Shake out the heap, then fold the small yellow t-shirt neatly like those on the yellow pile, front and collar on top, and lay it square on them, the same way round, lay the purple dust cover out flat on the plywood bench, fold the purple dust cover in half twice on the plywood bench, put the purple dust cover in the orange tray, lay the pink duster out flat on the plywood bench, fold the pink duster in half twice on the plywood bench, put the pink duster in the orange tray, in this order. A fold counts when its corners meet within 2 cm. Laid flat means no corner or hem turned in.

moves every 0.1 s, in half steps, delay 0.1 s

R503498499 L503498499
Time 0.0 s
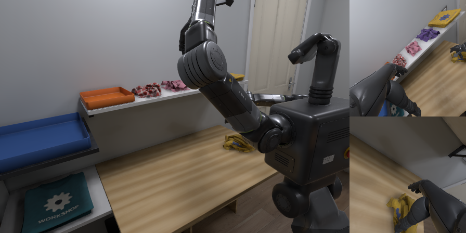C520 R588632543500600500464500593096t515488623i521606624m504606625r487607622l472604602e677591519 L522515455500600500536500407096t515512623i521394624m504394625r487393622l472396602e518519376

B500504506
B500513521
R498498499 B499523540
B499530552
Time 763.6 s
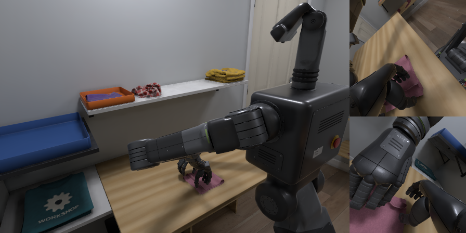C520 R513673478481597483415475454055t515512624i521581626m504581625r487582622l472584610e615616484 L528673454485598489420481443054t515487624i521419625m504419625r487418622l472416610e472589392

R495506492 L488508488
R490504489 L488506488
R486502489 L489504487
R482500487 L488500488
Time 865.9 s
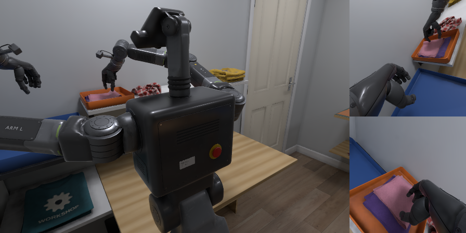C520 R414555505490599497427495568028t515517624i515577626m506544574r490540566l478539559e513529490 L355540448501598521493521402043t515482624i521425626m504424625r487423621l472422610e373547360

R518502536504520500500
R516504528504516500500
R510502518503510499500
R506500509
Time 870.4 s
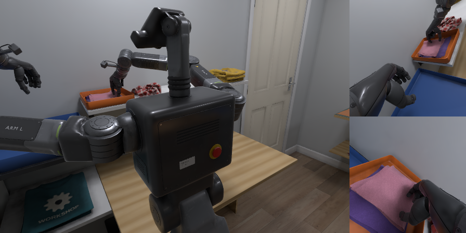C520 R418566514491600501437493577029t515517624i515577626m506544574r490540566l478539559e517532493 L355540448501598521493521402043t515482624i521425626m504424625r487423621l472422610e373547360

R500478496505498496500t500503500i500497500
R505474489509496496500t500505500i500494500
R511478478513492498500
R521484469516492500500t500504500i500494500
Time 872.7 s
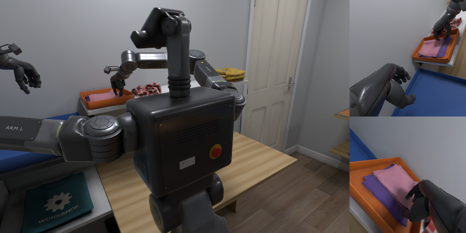C520 R424564503491598518430481568015t515526624i515568626m506544574r490540566l479539559e524527494 L355540448501598521493521402043t515482624i521425626m504424625r487423621l472422610e373547360

R507508500497500498500
R508508498496500495500
R507506497496500495500
R504504498
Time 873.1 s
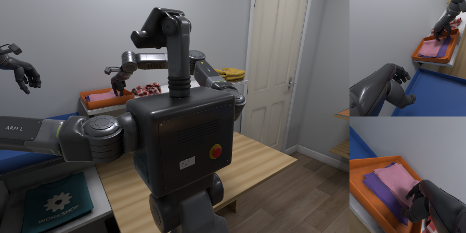C520 R425566503493598517429483569015t515526624i515568626m506544574r490540566l479539559e524528494 L355540448501598521493521402043t515482624i521425626m504424625r487423621l472422610e373547360

R503504499
hold
R504502500
hold
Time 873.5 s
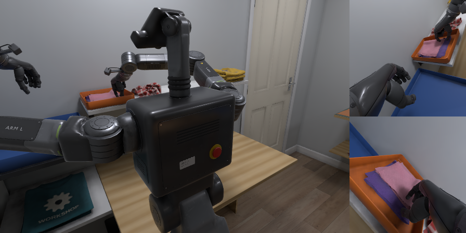C520 R425567503494599516429485569015t515526624i515568626m506544574r490540566l479539559e524528494 L355540448501598521493521402043t515482624i521425626m504424625r487423621l472422610e373547360

hold
hold
R504500498501500503500
R504500498502500504500t499499500
R505500499504500505500
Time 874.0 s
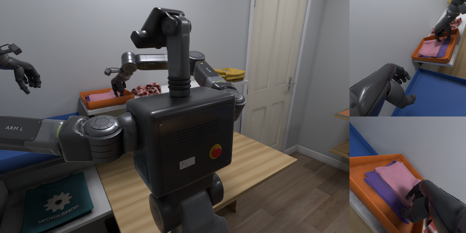C520 R425567503494599516429484569015t515526624i515568626m506544574r490540566l479539559e524528494 L355540448501598521493521402043t515482624i521425626m504424625r487423621l472422610e373547360

R505500499504500505500
hold
hold
hold
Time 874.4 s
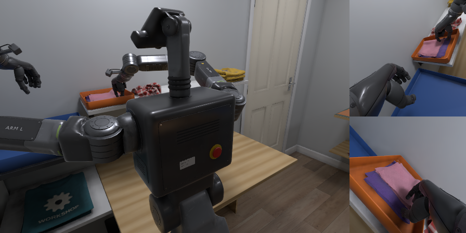C520 R425567502491598518430481568015t515526624i515568626m506544574r490540566l479539559e525528495 L355540448501598521493521402043t515482624i521425626m504424625r487423621l472422610e373547360

Rt500498501
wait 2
R504502500500504500500
R503502502500508500500t500497500
R503502502500510500500
R504502500501510498500
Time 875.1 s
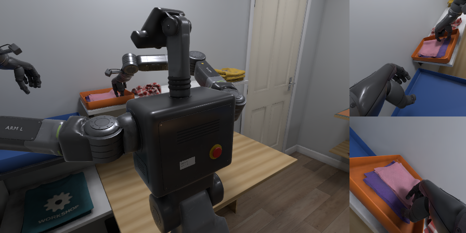C520 R425567503491598518431481570015t515526625i515568626m506544574r490540566l479539559e525528494 L355540448501598521493521402043t515482624i521425626m504424625r487423621l472422610e373547360

R504502500501512498500
R504502500500512500500
R504502500500512500500
R504502500500510500500
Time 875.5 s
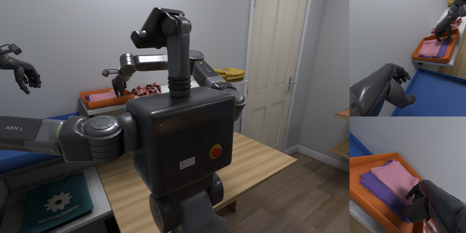C520 R425567503494598519437482575015t515526624i515568626m506544574r490540566l479539559e523527493 L355540448501598521493521402043t515482624i521425626m504424625r487423621l472422610e373547360

R504502500500510500500
R504502500500510500500t500497501
R504502500500512500500
R504502500500510500500
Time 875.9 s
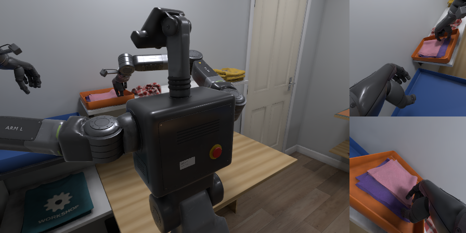C520 R426567503495598519443482580015t515526624i515568626m506544574r490540566l479539559e521527492 L355540448501598521493521402043t515482624i521425626m504424625r487423621l472422610e373547360

Re491492492
R504502500501504498500t500496500
Rt501496500i500501499
R503502499500500500500
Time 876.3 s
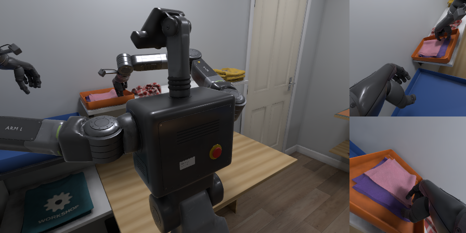C520 R426567503496598519447482583016t515525624i515568626m506544574r490540566l479539559e520525491 L355540448501598521493521402043t515482624i521425626m504424625r487423621l472422610e373547361

R503502499
hold
Ri500500501
R504500498498500499500t500498501
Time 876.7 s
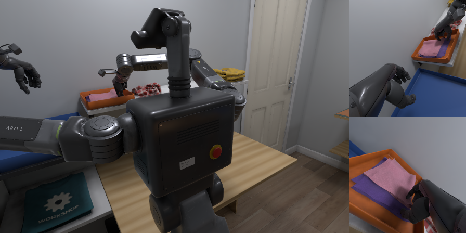C520 R426567504496598519447482583017t515525624i515569625m506544574r490540566l479539559e520525491 L355540448501598521493521402043t515482624i521425626m504424625r487423621l472422610e373547361

R503498499497498498500
R501494498492494498500
R499490497489492495500
R499488497487490494500
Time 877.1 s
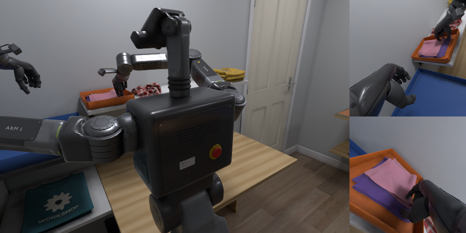C520 R426567503497599516445485582018t515524625i515569626m506544574r490540566l479539559e520526491 L355540448501598521493521402043t515482624i521425626m504424625r487423621l472422610e373547361

R498488496487488494500t500501500
R496492495487488494500t500502500
R493494493488488493500
R489496491488488493500
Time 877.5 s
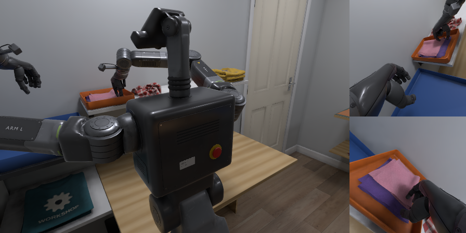C520 R425565503501600507438495579018t515524625i515569626m506544574r490540566l479539559e519527491 L355540448501598521493521402043t515482624i521425626m504424625r487423621l472422610e373547360

R487496490488488493500
R487498490490488494500
R487498490491490495500
R487500490493492496500
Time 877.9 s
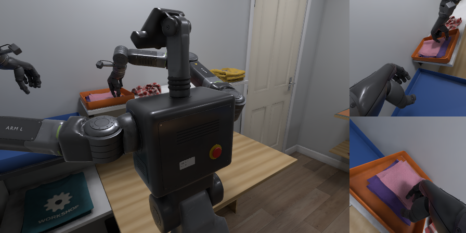C520 R422565500506600499432505573017t515525625i515569626m506544574r490540566l479539559e515528490 L355540448501598521493521402043t515482624i521425626m504424625r487423621l472422610e373547360

R489502491
R493504493
R498502496500500500500
hold
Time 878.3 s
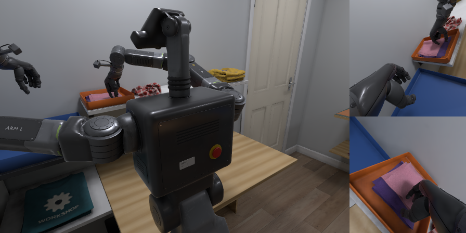C520 R419566499508600496429509570017t515525625i515569626m506544574r490540566l479539559e511529489 L355540448501598521493521402043t515482624i521425626m504424625r487423621l472422610e373547360

hold
R501500498
R498500499
R497498498i499499499
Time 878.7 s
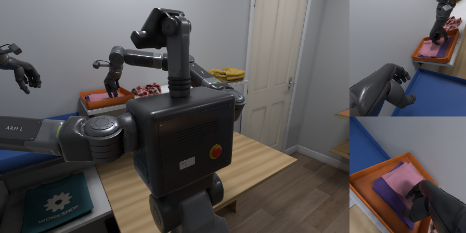C520 R419566499509600496429509570016t515525625i515568626m506544574r490540566l479539559e511530488 L355540448501598521493521402043t515482624i521425626m504424625r487423621l472422610e373547360

R498498496
R496498495
R498498496i500501500
R498498496
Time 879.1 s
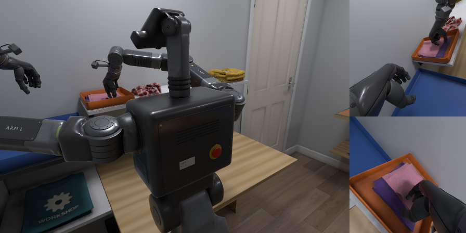C520 R417566498509600496429509570016t515525625i515567625m506544574r490540566l479539559e509530488 L355540448501598521493521402043t515482624i521425626m504424625r487423621l472422610e373547360

R497498498i500501501
R497498498i500501501
R497498498
hold
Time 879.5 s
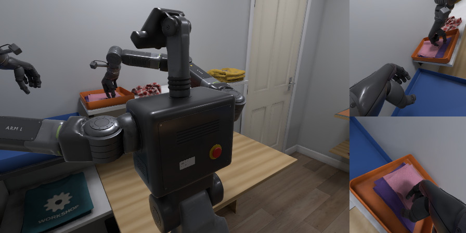C520 R416566498509600496429509570016t515525625i515568625m506544574r490540566l479539559e508530487 L355540448501598521493521402043t515482624i521425626m504424625r487423621l472422610e373547360

Ri500501500
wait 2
R504496498
R504492498
R499492497
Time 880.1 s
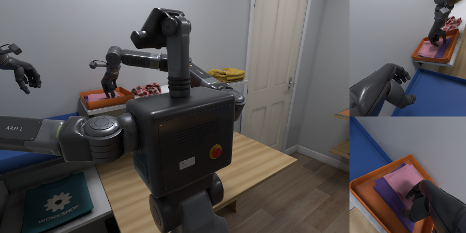C520 R415566498509600496429509570017t515525625i515568625m506544574r490540566l479539559e507530487 L355540448501598521493521402043t515482624i521425626m504424625r487423621l472422610e373547360

R496494495
R492498490
R488498488i500499500
R487498487
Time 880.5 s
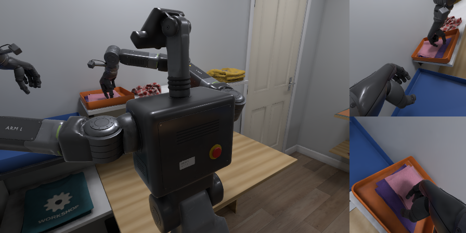C520 R414565496509600496429509570017t515525625i515569626m506544574r490540566l479539559e506530485 L355540448501598521493521402043t515482624i521425626m504424625r487423621l472422610e373547360

R487498487
R487498487e480496483
R487498487e481494481
R488496486
